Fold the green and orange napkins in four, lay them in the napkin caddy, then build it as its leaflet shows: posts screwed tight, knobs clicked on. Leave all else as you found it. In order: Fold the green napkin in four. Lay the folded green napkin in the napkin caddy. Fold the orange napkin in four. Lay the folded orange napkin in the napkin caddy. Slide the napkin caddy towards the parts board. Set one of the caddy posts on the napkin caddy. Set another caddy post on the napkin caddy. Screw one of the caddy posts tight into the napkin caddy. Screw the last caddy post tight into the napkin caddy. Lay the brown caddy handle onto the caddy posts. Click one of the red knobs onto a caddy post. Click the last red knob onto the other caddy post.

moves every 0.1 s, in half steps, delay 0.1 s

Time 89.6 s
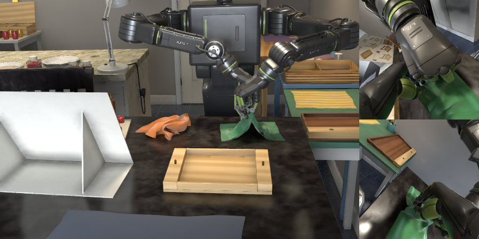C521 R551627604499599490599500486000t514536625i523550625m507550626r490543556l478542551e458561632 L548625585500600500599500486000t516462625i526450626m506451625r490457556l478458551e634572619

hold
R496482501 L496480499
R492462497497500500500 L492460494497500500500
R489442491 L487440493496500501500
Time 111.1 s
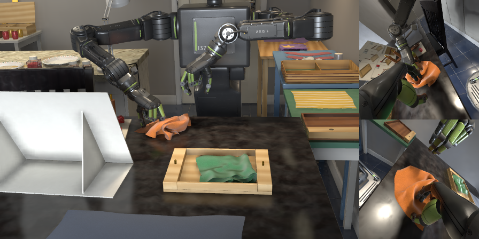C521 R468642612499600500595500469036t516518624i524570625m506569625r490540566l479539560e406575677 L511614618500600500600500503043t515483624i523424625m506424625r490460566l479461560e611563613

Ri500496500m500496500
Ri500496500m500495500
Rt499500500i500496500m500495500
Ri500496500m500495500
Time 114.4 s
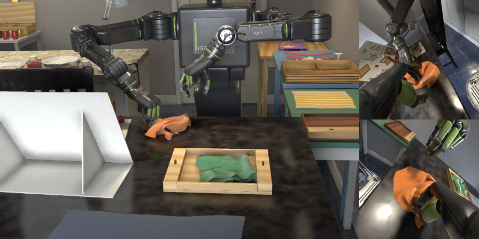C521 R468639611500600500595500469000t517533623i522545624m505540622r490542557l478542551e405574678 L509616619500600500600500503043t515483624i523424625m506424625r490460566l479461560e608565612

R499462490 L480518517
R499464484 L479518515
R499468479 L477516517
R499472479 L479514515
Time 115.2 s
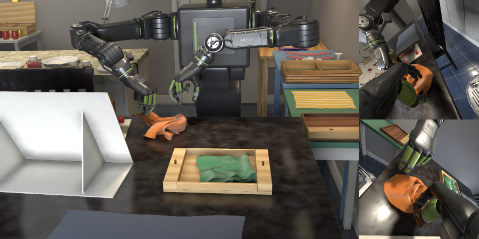C521 R466628605500600500595500469000t517533623i522545624m505540622r490543556l478542551e406572675 L501623625500600500600500503043t515483624i523424625m506424625r490460566l479461560e599568610

hold
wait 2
L503498500
R504500501 L506500500
L506500500
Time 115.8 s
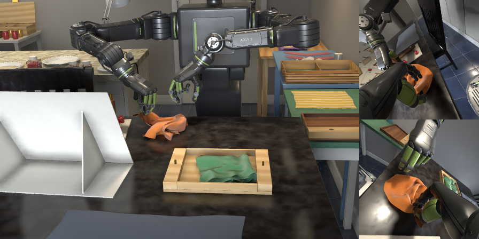C521 R466628605500600500595500469000t517533623i522545624m505540622r490543556l478542551e406572675 L501623624500600500600500503043t515483624i523424625m506424625r490460566l479461560e600568610

hold
hold
L497500503500492500500
L493504501500482500500
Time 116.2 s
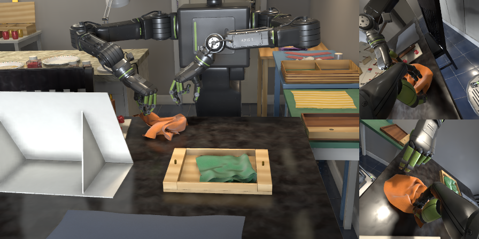C521 R466628605500600500595500469000t517533623i522545624m505540622r490543556l478542551e407572674 L501623624500600500600500504043t515483624i523424625m506424625r490460566l479461560e599568610

L490508504500474500500
L487508504500468500500
L484508504500464500500e466502497
L486508503499464501500e469504497
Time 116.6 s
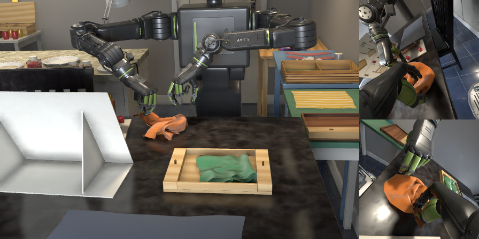C521 R466628605500600500595500469000t517533623i522545624m505540622r490543556l478542551e407572674 L499625624501600500598499521043t515483624i523424625m506424625r490460566l479461560e596569610

L486508503499464501500e469508497
L484512504499464501500e463514497
L482526501500472500500e460522500
Re499494496 L482542501500480500500e466528500
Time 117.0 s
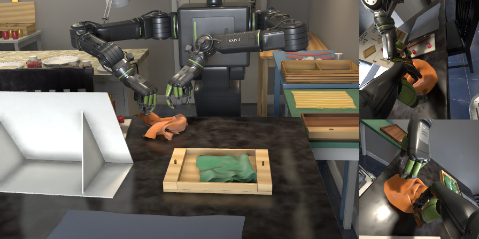C521 R466628605500600500595500469000t517533623i522545624m505540622r490543556l478542551e407572674 L495627624500600500588500547043t515483624i523424625m506424625r490460566l479461560e589570609

L489546500500488500500e475536503
L494538500e486528503
L501536501
L501530501
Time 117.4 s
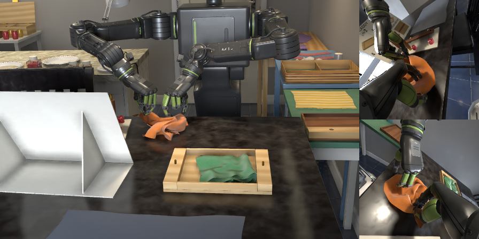C521 R466628605500600500595500469000t517533623i522545624m505540622r490543556l478542551e407571674 L492637624500600500583500556043t515483624i523424625m506424625r490460566l479461560e583578610

L503524503
L503518503
hold
hold
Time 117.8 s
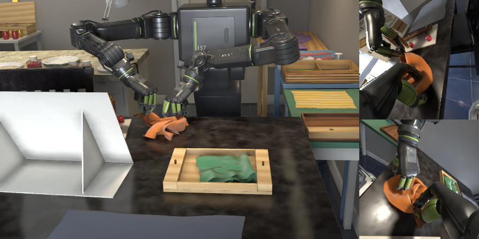C521 R466628605500600500595500469000t517533623i522545624m505540622r490543556l478542551e407571674 L491641624500600500583500556043t515483624i523424625m506424625r490460566l479461560e583580610

L503510503m501499500
hold
Lt501495501i501504501m500504501
hold
Lt501495500i500504500m500505500
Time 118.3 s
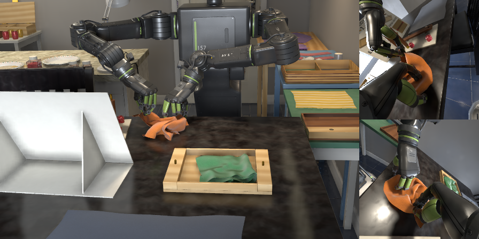C521 R466628605500600500595500469000t517533623i522545624m505540622r490543556l478542551e407571674 L491641624500600500583500556041t514483625i524426626m506427626r490460566l479461560e583580610

Lt501494500i500506500m500506500
L504512501t501493500i500506500m500506500
Li500506500m500505500
Lt501492500i500506500m500506500
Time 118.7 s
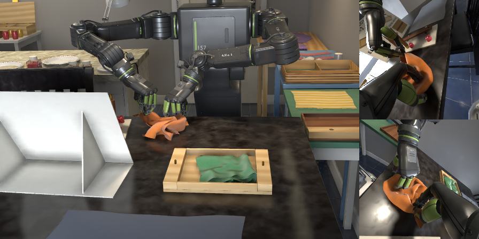C521 R466628605500600500595500469000t517533623i522545624m505540622r490543556l478542551e407571674 L491641624500600500583500556034t514482625i524432626m506433626r490460566l479461560e583580610

Lt501491500i500506500m500506500
Lt501491499i500506500m500506500
Lt501489499i500506500m500506500
Lt501488499i500507500m500506500
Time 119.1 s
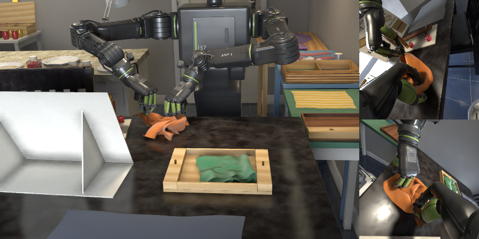C521 R466628605500600500595500469000t517533623i522545624m505540622r490543556l478542551e407571674 L491641624500600500583500556024t514479625i524438626m506441626r490460566l479461560e583580610

Lt501490499i500507499m500506499
Lt501490499i500507499m500506499
Lt501490499i500506500m500506500
Li499505500m500505500
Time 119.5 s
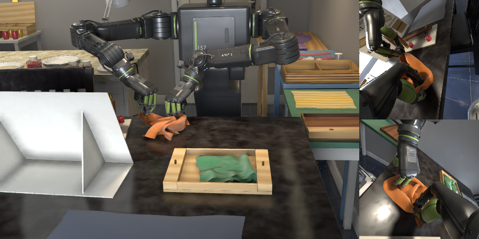C521 R467628605500600500595500469000t517533623i522545624m505540622r490543556l478542551e407571674 L492641624500600501583499555012t514474625i524446626m506448625r490460566l479461560e583580610

Lt501490499i499506499m500505500
Lt501489499i500506499m500504500
Lt501488499i500504499
Lt501487498
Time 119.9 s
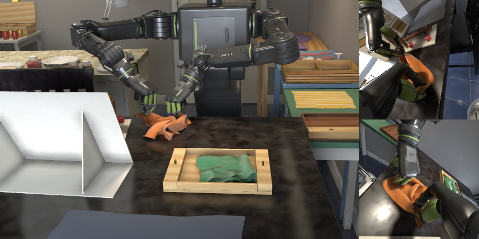C521 R467628605500600500595500469000t517533623i522545624m505540622r490543556l478542551e407571674 L492641625500600501583499555006t514473626i524452625m507452626r490460566l479461560e583580610

Lt501485499
Lt501485498
Lt502484498
Lt502481497
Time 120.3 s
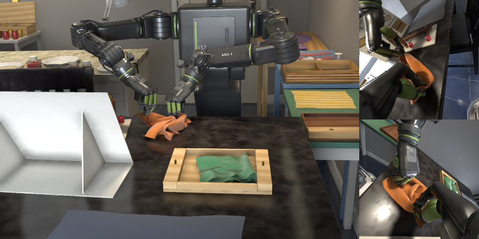C521 R467628605500600500595500469000t517533623i522545624m505540622r490543556l478542551e407571674 L492641625501600501583499555003t513472627i523454624m507453626r490460566l479461560e583580610

Lt502480495i499502499m499503498
Lt504468490i497507497m498509495r500500498l500500498
Lt505457482i495512494m498515491r500500497
Lt506454479i495513493m499516490r500500497l501500497
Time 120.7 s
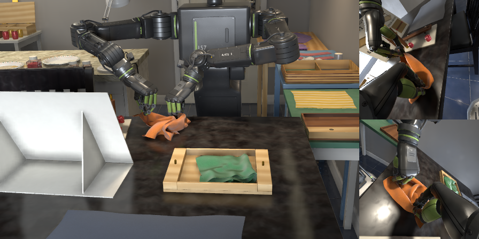C521 R467628605500600500595500469000t517533623i522545624m505540622r490543556l478542551e407571674 L492641625501600501583499555000t513469627i522455624m503454625r490460565l479461559e583580610

Lr500500497
Lr500500497l501499498
Lt506455479r500500497l501500498
Lm497515490r500500497l500500498
L504512499l500500498
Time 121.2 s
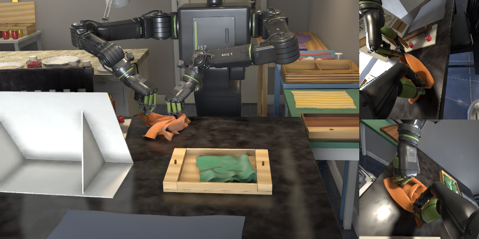C521 R467628605500600500595500469000t517533623i522545624m505540622r490543556l478542551e407571674 L492641624500600501583499555000t514468627i524455624m507454625r490460560l479460555e583580610

R501494501500502500500 L507502496r500499497l500500498
R503492500500504500500 L514490492499498501500l500499498
R504488501500506500500 L520472489499496501500l500499498
R507484504500506500500 L525456489499494501500r499499499
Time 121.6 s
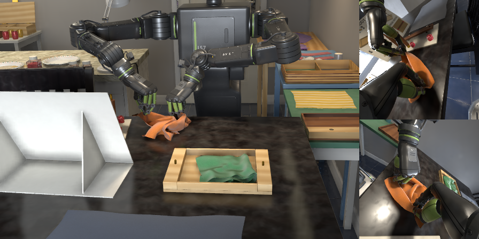C521 R466627605500600500594500466000t517533623i522545624m505540622r490543556l478542551e406570675 L493638622500600500582500557000t514467627i524455624m507454625r490459557l479459552e586578610

R508482506500508500500 L525450489499494501500l500499499
R508480506500508500500 L524450487500494500500r500498499e521464499
R507476507500512500500 L523452486500494500500e521462499
R507470507500516500500 L523450486500492500500
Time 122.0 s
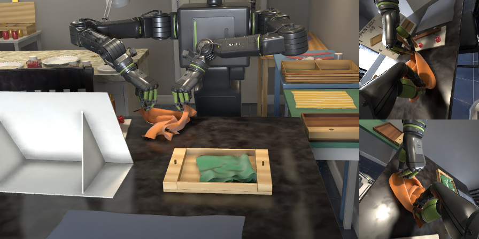C521 R468623606501600500591500460000t517533623i522545624m505540622r490543556l478542551e406568676 L498628619500600500580500561000t514467627i524455624m507453625r490458556l478458551e591571609

R510466510500518500500 L523452489500492500500
R511464509499518501500 L524454490500492500500
R511466509500516500500 L521460493500492500500
R508474509500514500500 L516468493500494500500
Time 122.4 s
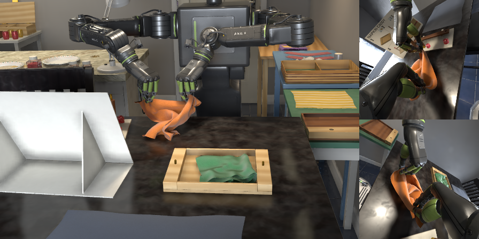C521 R469616607500600500586500449000t517533623i522545624m505540622r490543556l478542551e405566678 L502619617499600500576500565000t514467627i524455624m507453625r490457556l478458551e595566610

R504486504 L508482497
L504492499500498500500
R501498501 L503498500
hold
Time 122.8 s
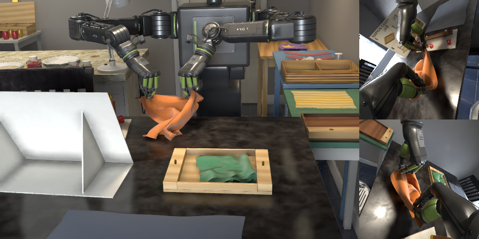C521 R470614608500600500584500445000t517533623i522546624m505540622r490543556l478542551e405565679 L504616616500600500575500567000t514467627i524455624m507453625r490457556l478458551e596564610

hold
hold
R503496503
L503498503
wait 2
R510482499500502500500 L510482496
R517464494500506500500 L520462489
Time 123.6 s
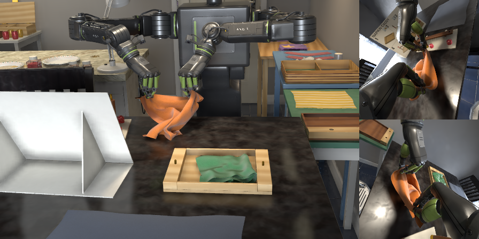C521 R470614608500600500584500445000t517533623i522546624m505540622r490543556l478542551e405565680 L504617616500600500575500567000t514467627i524455624m507453625r490457556l478458551e596564610

R525448492500508500500 L528444480500502500500
R530440490501508501500 L531436477
R530434487501510501500 L534430475500502500500e537464514
R528434489500510500500 L534430475e537460517
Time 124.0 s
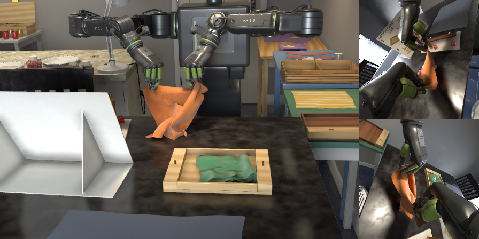C521 R475603605500600500580500440000t517533623i522546624m505540622r490543556l478542551e407560674 L509604612500600500575500566000t514467627i524455624m507453625r490457556l478458551e605557613

R528436489500510500500e517466477 L531430475500502500500e532468516
R530434487499510501500e520458477 L531428475
R531438486499510501500 L534434472
R534442483500508500500 L538438468
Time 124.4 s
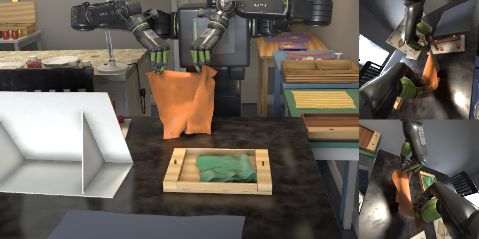C521 R480590602500600500576500435000t517534623i522546624m505540622r490543556l478542551e410554671 L515591607499600500576500565000t514467627i524455624m507453625r490457556l478458551e610552615

R537446477500508500500 L541442465500502500500
R541450473500510500500 L543446461
R543454469500510500500 L544452456
R545456466500508500500 L547456453
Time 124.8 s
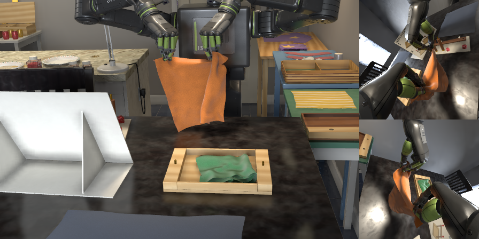C521 R489578596500600500570500429000t517534623i522546624m505540622r490543556l478542551e419545662 L524578597499600500577500564000t514467627i524455624m507453625r490457556l478458551e618549619

R547458465499508501500 L548460452
R545458463499508501500 L550458451
R545458463499508499500e551466466 L547458451
R545460463499510499500 L547460451
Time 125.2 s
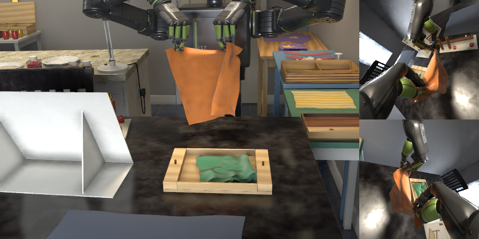C521 R498569588500600500566500425000t517534623i522546624m505540622r490543556l478542551e429538654 L534569587499600500577500564000t514467627i524455624m507453625r490457556l478458551e622549621

R544462462497510500500 L545462449
R541468459497508500500 L545468449497498500500
R540474455497506497500 L543476446496498501500
R538484451496506496500 L541484442494500503500e501498501
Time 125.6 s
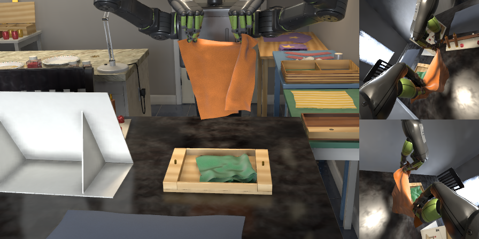C521 R507562580500600500561500421000t517534623i523546624m505540622r490543556l478542551e438534649 L543562577499600500577501564000t514467627i524455624m507453625r490457556l478458551e623548621

R534494446493506496500i495485492 L538494439494500506500
R531500444490506496500 L538498436493500507500
R530506439489504494500 L537506435493500507500
R527508439489504491500e542514475 L533508436493500507500
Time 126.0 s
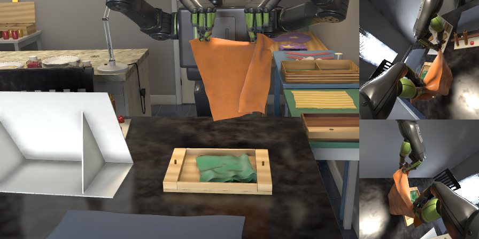C521 R516561566504600495557494418000t518534623i524546624m505540622r490543556l478542551e452536641 L552561561494600496577507563000t514467627i524455624m507453625r490457556l478458551e624551621

R521508448490504493500 L528508446493498507500
R516506462493502496500 L520506460493498504500
R506502480494502497500 L511500480
hold
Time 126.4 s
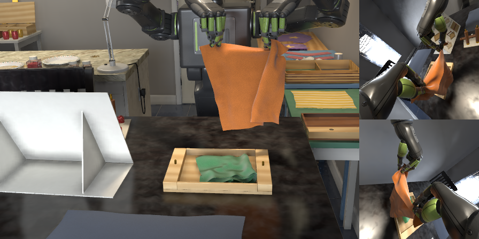C521 R521563555507599489555487418000t518534623i524546624m505540622r490543556l478542551e458538637 L558563549490599492576513564000t514467627i524455624m507453625r490457556l478458551e623553620

hold
hold
hold
hold
